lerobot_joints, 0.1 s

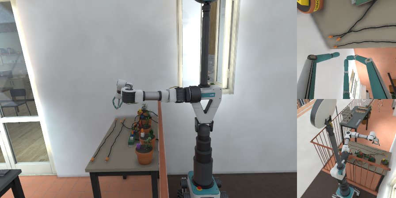R joints 109 66 73 109 102 67 41, -298 -785 214, -37 -32 -87, 74 -67 -7, 19, tips 0 -33 199, 6 4 200, -7 3 200. Torso joints 335. Base. Camera 1339 -369 746, -96 -6 -27, -4 100 -6
{"j1.pos": 109.3, "j2.pos": 66.0, "j3.pos": 72.7, "j4.pos": 109.1, "j5.pos": 102.0, "j6.pos": 67.2, "j7.pos": 41.1, "grip.pos": 11, "thumb_x.pos": 0.0, "thumb_y.pos": -33.3, "thumb_z.pos": 199.4, "index_x.pos": 5.6, "index_y.pos": 3.6, "index_z.pos": 199.8, "middle_x.pos": -6.5, "middle_y.pos": 2.7, "middle_z.pos": 199.6, "t1.pos": 334.6, "forward.pos": 0.0, "left.pos": 0.0, "turn_left.pos": 0.0}

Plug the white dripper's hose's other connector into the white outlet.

{"j1.pos": 112.5, "j2.pos": 73.9, "j3.pos": 76.2, "j4.pos": 104.1, "j5.pos": 109.0, "j6.pos": 61.1, "j7.pos": 47.2, "grip.pos": 10, "thumb_x.pos": 0.0, "thumb_y.pos": -32.8, "thumb_z.pos": 199.1, "index_x.pos": 5.0, "index_y.pos": 3.2, "index_z.pos": 199.4, "middle_x.pos": -6.1, "middle_y.pos": 2.8, "middle_z.pos": 199.4, "t1.pos": 334.6, "forward.pos": 0.2, "left.pos": 0.0, "turn_left.pos": 0.0}
